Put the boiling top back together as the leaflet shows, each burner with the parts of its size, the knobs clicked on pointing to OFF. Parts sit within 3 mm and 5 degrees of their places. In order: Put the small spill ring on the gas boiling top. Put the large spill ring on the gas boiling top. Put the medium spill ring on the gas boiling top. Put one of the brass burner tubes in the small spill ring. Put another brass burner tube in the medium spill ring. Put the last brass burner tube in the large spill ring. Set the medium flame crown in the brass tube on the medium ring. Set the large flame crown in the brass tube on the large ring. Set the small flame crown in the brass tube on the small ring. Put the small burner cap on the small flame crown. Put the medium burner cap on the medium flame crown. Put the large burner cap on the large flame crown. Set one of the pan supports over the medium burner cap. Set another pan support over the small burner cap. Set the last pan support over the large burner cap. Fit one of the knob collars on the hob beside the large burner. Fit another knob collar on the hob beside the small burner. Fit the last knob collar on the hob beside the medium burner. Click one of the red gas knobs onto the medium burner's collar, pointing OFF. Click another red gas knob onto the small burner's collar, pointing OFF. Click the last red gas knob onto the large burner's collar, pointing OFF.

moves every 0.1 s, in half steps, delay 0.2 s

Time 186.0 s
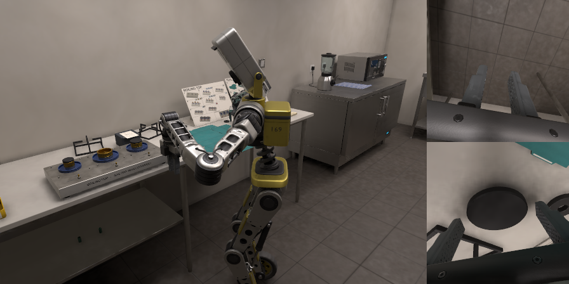C522 R546675778510591540403500524098e577595701 L459641516500600500564500423030e496608457

R500500500498500500460
R500500500498500500460
R498500500500500500460
R500500500500500500490
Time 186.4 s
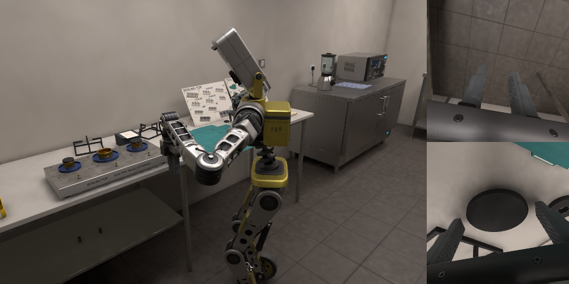C522 R546676778510591540403500524085e576595701 L459641516500600500564500423030e496608457

R500500500500500500490
R500500500500500500490
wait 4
R496480498e514502496
R490460496
R472452484
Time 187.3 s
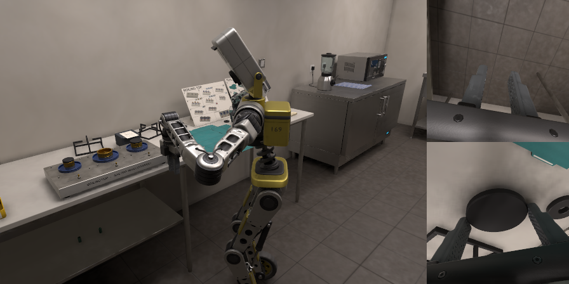C522 R546675778510592539403500524079e577596701 L459641516500600500564500423030e496608457

R450454472
R428456462
R416458455
R412458453
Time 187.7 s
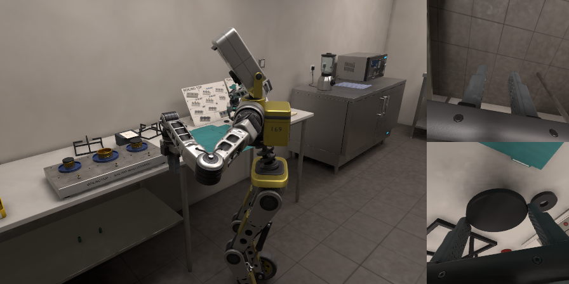C522 R540667774510592539403500524079e579595700 L459641516500600500564500423030e495608457

R412456453
R412456453
R412456453
R412456453
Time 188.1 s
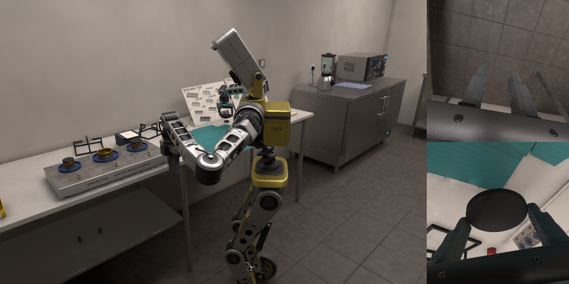C522 R518656763510591539403500524079e571596702 L459641516500600500564500423030e495608457

R412456451
R412458451
R414458453
R424462460
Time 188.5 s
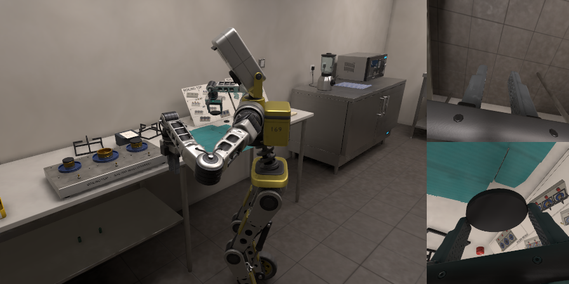C522 R501648754510592539403500524079e563597704 L459641516500600500564500423030e495608457

R434466466e444494498 Le500502500
R454476476
R470482484
R486492492
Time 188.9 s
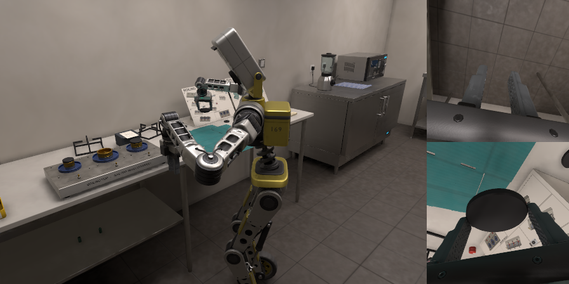C522 R483640744510592539403500523079e546597704 L459641516500600500564500423030e495608457

hold
R500496498
hold
B500500501
B500500506
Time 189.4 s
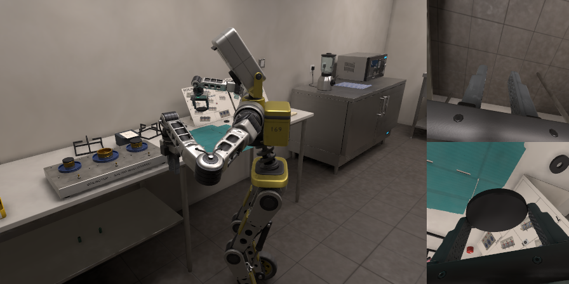C522 R480638743510592539403500523079e545597704 L459641516500600500564500423030e495608457

B500500515
R500498498502500500500 B500500525
R498498496 L500500498 B500500536
B500500545
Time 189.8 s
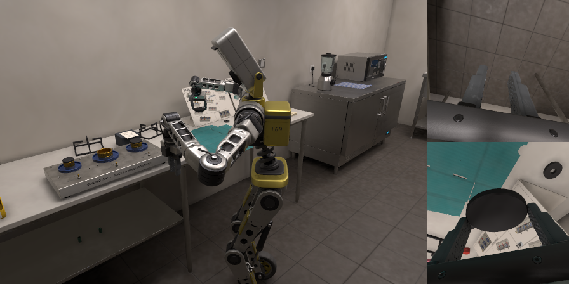C522 R473639739508591540402500519079e539597704 L462641512500600500567500426030e501608455

R496496498 L502500498 B500500553
R498496498 B500500560
B500500567
R500496498 B500500572
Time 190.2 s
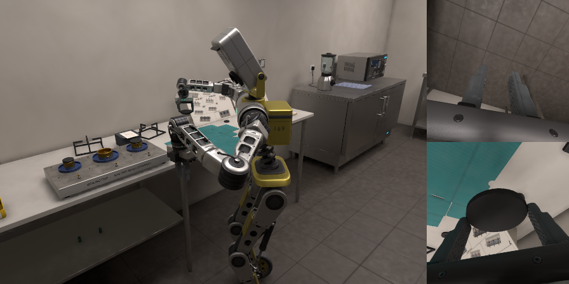C522 R451639727502591541400500506079e524597701 L471641499500600500576500435030e514608449

L502500498 B500500575
R500496498 B500500577
B500500577
B500500576
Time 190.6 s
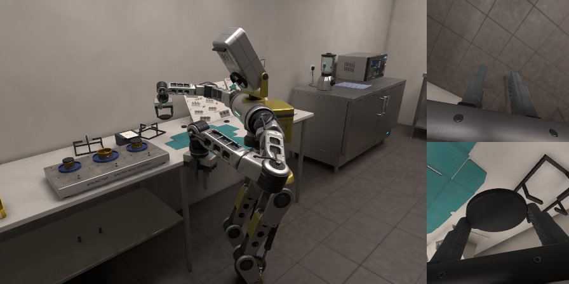C522 R415639695492591540402500480079e490597687 L493641480500600500590500457030e551608443

B500500574
B500500570
B500500565
B500500558
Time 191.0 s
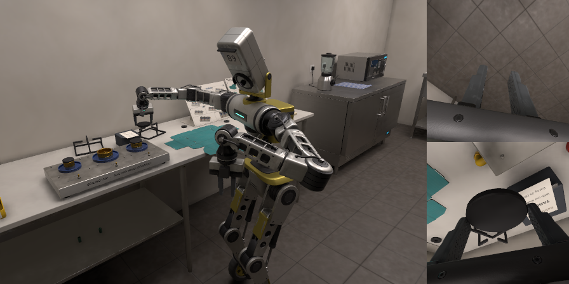C522 R391638659483591537409500458079e465597669 L516641469500600500598500479030e581608445

L500500500 B500500550
R502498502 B500500541
B500500532
L500500500 B500500522
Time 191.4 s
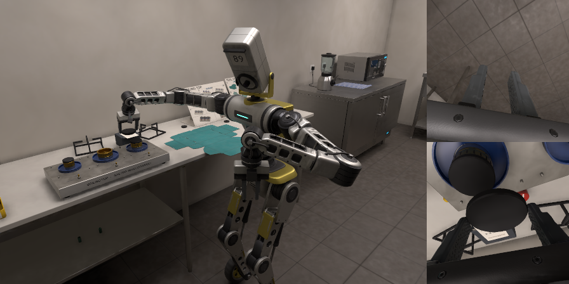C522 R380638632477591534417500444079e451597654 L533641464500600500600500494030e601608451

R502496502 L498500500 B500500512
R502496504
hold
L500500500
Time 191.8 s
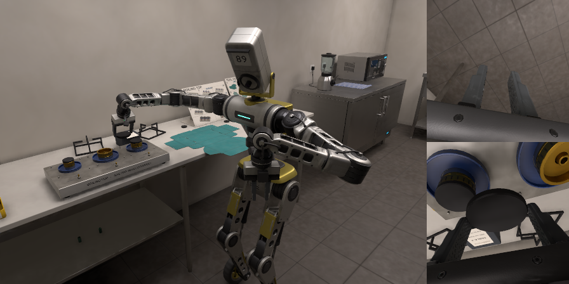C522 R377638625476591533419500441079e448597650 L537641463500600500600500499030e606608453

hold
hold
hold
R482500484500492500500
R460502466500482500500
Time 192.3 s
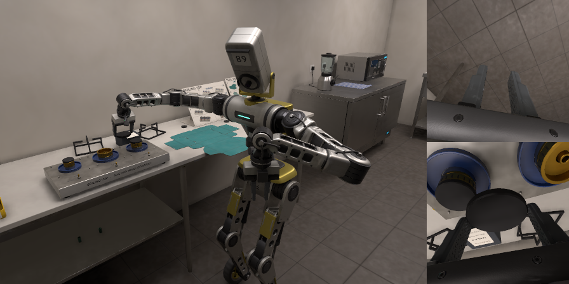C522 R377638625476591533419500441079e448597650 L537641463500600500600500499030e605608453

R442506450500472500500
R430508442500466502500
R432510444502468502500
R444512452502474502500
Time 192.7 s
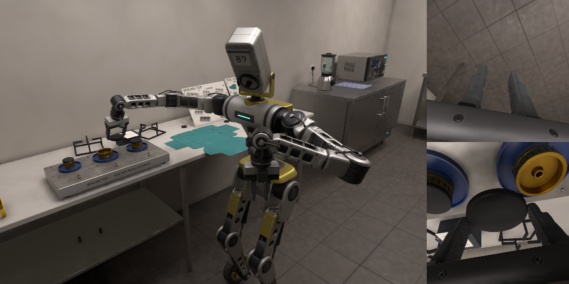C522 R365640616470592527432500426079e442598639 L537641463500600500600500499030e605608453

R462514466500482500500
R478514480500488500500
R490508492
hold
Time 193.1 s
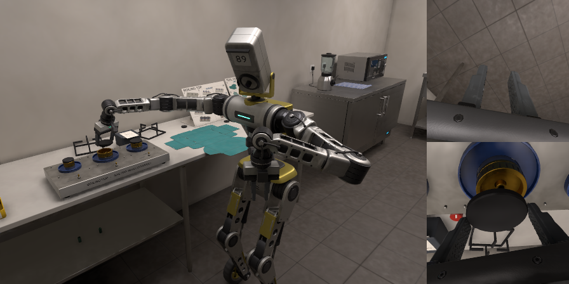C522 R356644608467591523444500417079e439599628 L537641463500600500600500499030e605608453

R502496500
hold
R502498500
R500510496
R500524492
R500526494
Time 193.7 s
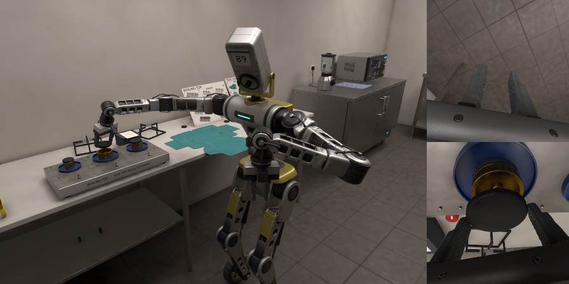C522 R356645607466591523444500417079e439599628 L537641463500600500600500499030e605608453

R500520498
R500514498
R500510498
hold
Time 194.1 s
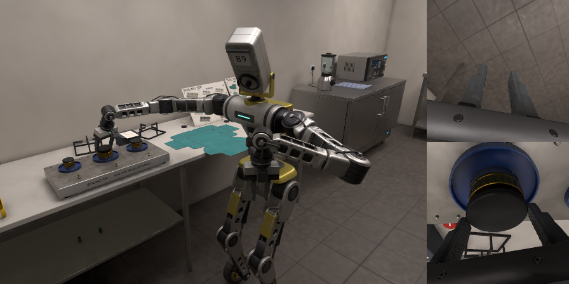C522 R356651606466591523444500417079e438602627 L537641463500600500600500499030e605608453

R502500500
hold
hold
R500500500500500500515
hold
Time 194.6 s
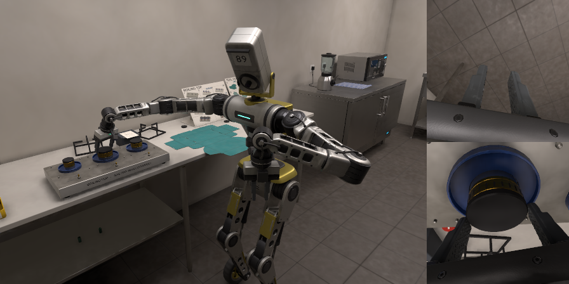C522 R356652606466591523444500417079e438602627 L537641463500600500600500499030e605608453

hold
hold
R502492502
R506474506
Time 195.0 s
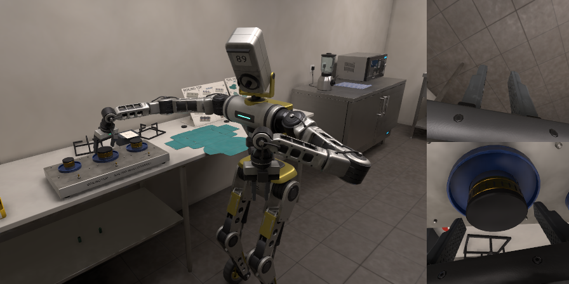C522 R356652606466591523444500417094e438602627 L537641463500600500600500499030e605608453

R518464524498500496500
R538468548494500492500
R554480568492500490500
R560490576492500490500
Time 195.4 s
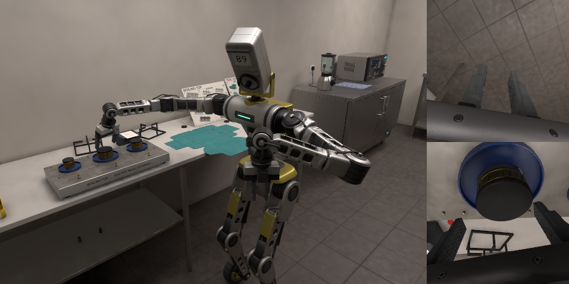C522 R360646612469593521444500417094e441600634 L537641463500600500600500499030e605608453

R562494578492500488500
R564496578492500488500
R564498578492500488500
R564498578492500486500
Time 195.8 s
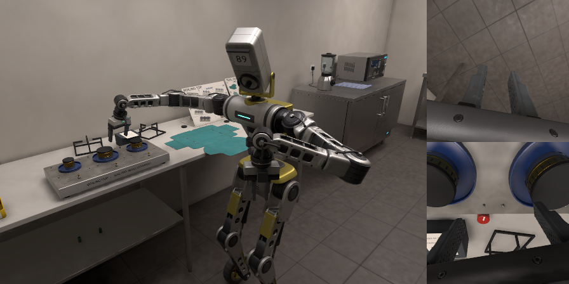C522 R372644627475595516445499417094e448599649 L537641463500600500600500499030e605608453

R564496578492500486500
R562496578494500488500
R562496578494500488500
R564496578492500488500
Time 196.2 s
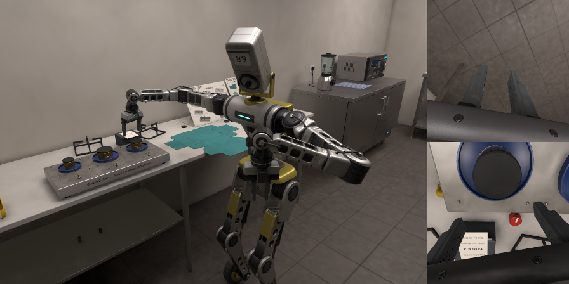C522 R388643646485598510445500417094e463596666 L537641463500600500600500499030e605608453

R564494578492500488500e556498538
R562494578492502488500
R556496570492502488500
R550498562494500490500
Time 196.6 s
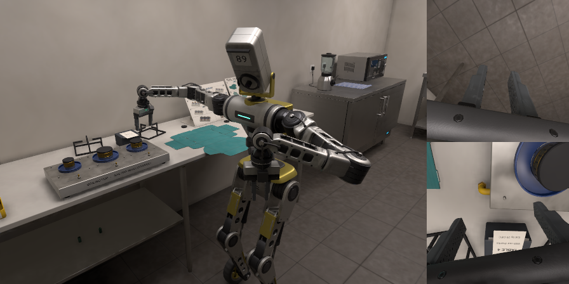C522 R401642664493600504444499417094e476595675 L537641463500600500600500499030e605608453

R538498546496500492500
R526498532498500494500
R514498520
hold
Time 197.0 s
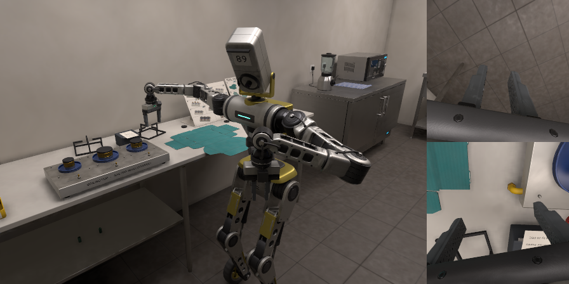C522 R410641674499600500444500417094e481594677 L537641463500600500600500499030e605608453

hold
hold
B497500499
B488500498
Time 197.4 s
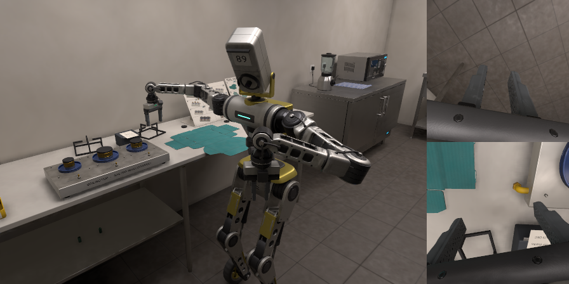C522 R411641676500600500444500417094e483593678 L537641463500600500600500499030e605608453

B475500497
B463500496
B453500495
B445500494
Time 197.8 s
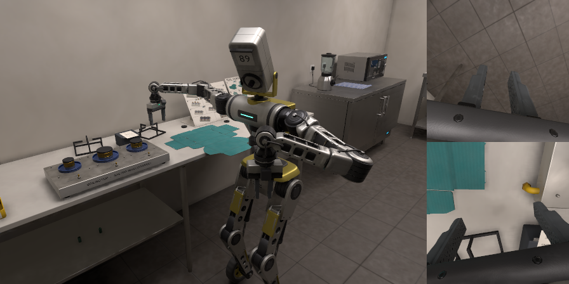C522 R417641681500600500444500417094e487593681 L542641467500600500600500498030e609608456

B440501493
B438501492
R502500500 B439500493
B443500494
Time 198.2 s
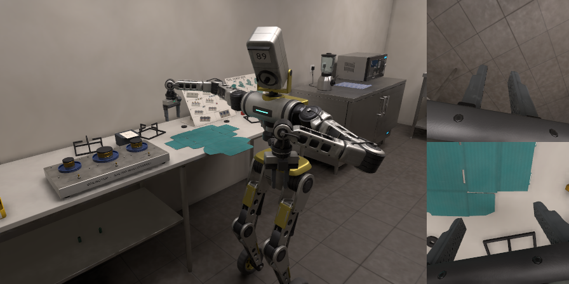C522 R442641702500600500442500419094e514593702 L562641485500600500600500496030e630608473

B450500494
B459500495
B470500496
B483501498
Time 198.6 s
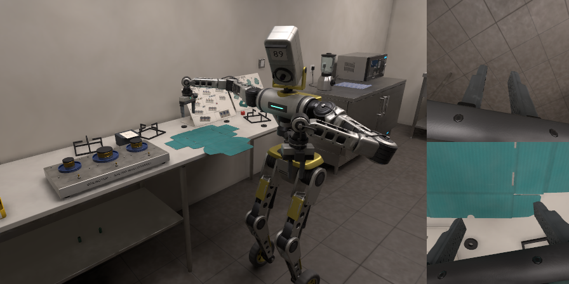C522 R463641718500600500440500420094e535593717 L579641500500600500600500494030e646608486

B495500498
B500500493
B501500482
B500500471
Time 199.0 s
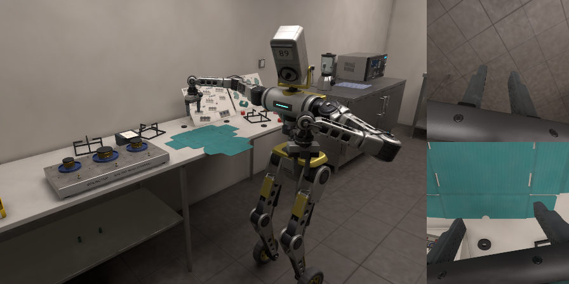C522 R468641722500600500440500420094e540593720 L581641502500600500600500493030e648608488

B500500461
R502500502 L498500500 B499500451
B499500443
R502500502 B500500436
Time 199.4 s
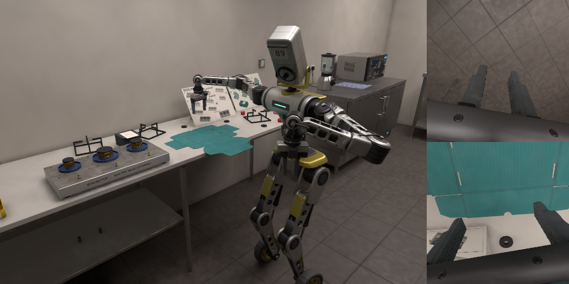C522 R481641737500600500431500428094e553593727 L568641506500600500598500481030e633608484

B500500431
R500500500 L498500500 B500500427
B500500424
L500500502 B500500423
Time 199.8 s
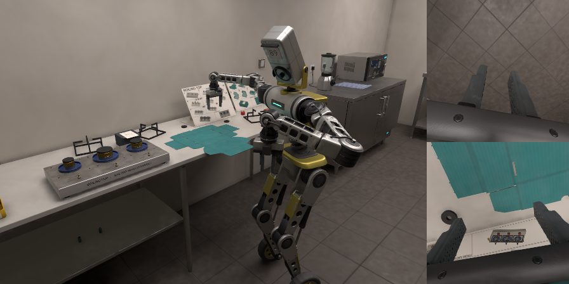C522 R511641761500600500417500444094e579593735 L547641516500600500592500461030e606609481

R500500500 B500500425
L500500500 B500500427
B500500431
B500500437
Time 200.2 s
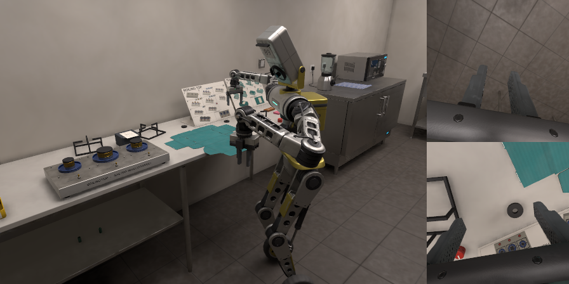C522 R549641779500600500406500465094e608593738 L526641532500600500580500441030e575609484

R498500500 B500500444
B500500452
B500500461
L500500498 B500500472
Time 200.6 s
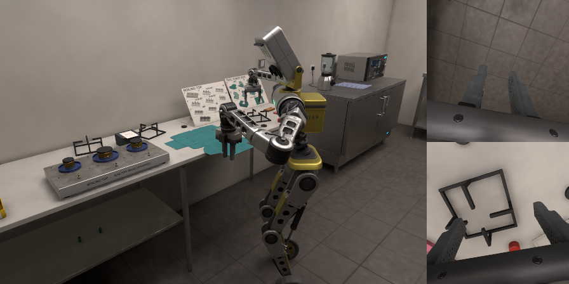C522 R579641786500600500402500482094e631593736 L513641548500600500569500427030e553609492

R498500500 B500500483
R496500498 L502500498 B500500493
hold
hold
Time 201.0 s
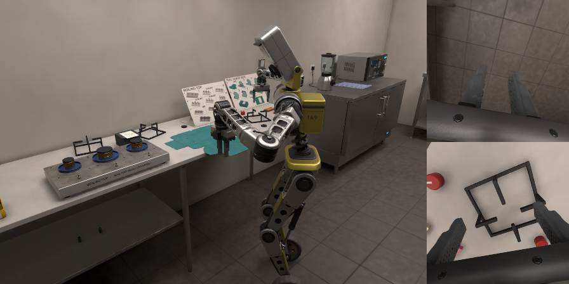C522 R589641787500600500401500488094e638593734 L510641553500600500564500423030e546608495

hold
hold
R492502504500520500460
R486504510500542500460
R478508516500562500460
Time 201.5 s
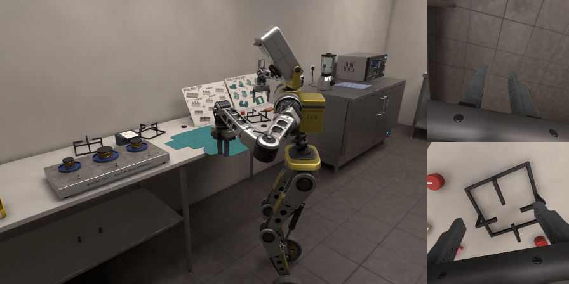C522 R589641787500600500401500488094e638593734 L510641553500600500564500423030e547608495

R472510518500576500471
R472510518500580500500
R472510520502582500500
R472510520502582500500
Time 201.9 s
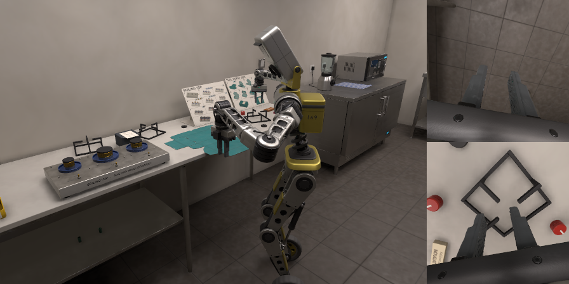C522 R584643791500600500408501539027e631593737 L510641553500600500564500423030e547608495

R472510520500580502500
R474516518500572502500
R478522514500560500500
R486526508502540500500
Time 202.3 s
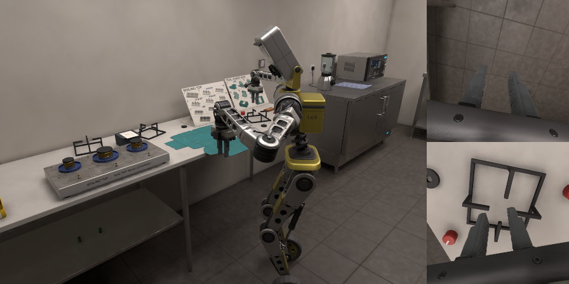C522 R577646795500600500448500585027e623594740 L510641553500600500564500423030e547608495

R494526504502522500500
R498516502
hold
hold
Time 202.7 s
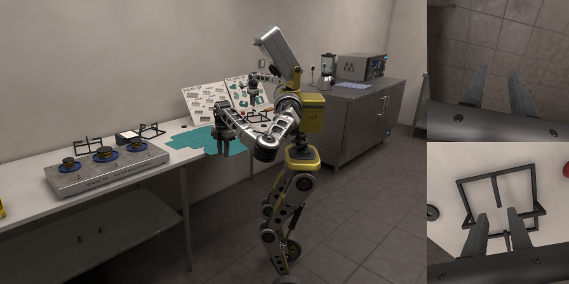C522 R575651797500600500472500596027e621595741 L510641553500600500564500423030e547608495

hold
hold
hold
R502498500
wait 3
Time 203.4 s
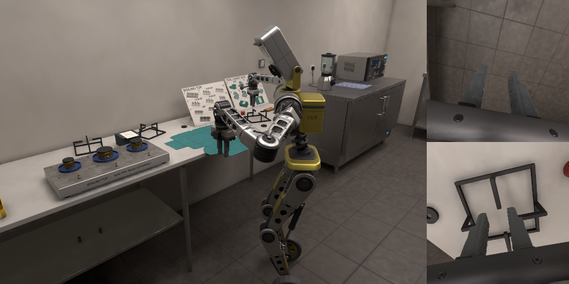C522 R575651797500600500472500596027e621595741 L510641553500600500564500423030e547608495

R498524500
R498546500500502500500
R500554500
R500550500
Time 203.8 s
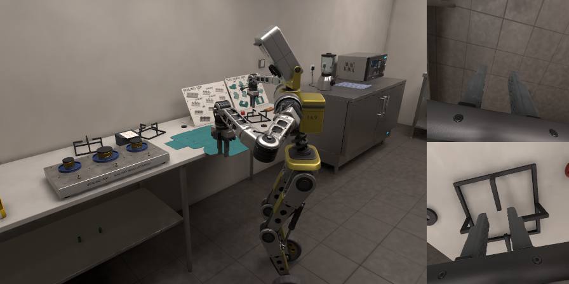C522 R575656797500600500472500596027e620595741 L510641553500600500564500423030e547608495

R500538500
R500526500
R500514500
hold
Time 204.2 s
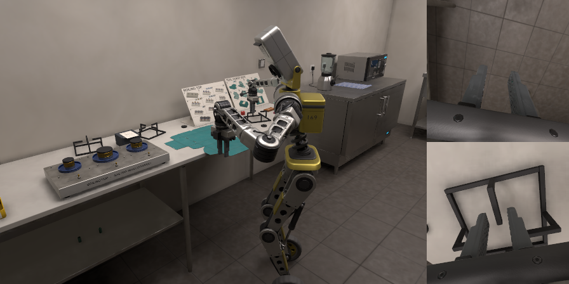C522 R575664797500600500473500596027e619596741 L510641553500600500564500423030e547608495

hold
R500498500500502500473
hold
R500500500500500500500
hold
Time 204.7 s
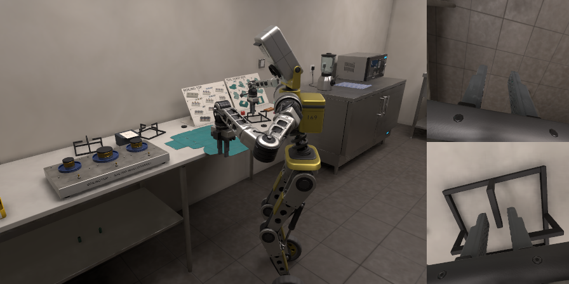C522 R575665797500600500474500596010e619596741 L510641553500600500564500423030e547608495

hold
hold
R492482494500496500500
R480462486500490500500
R460446470500480500500
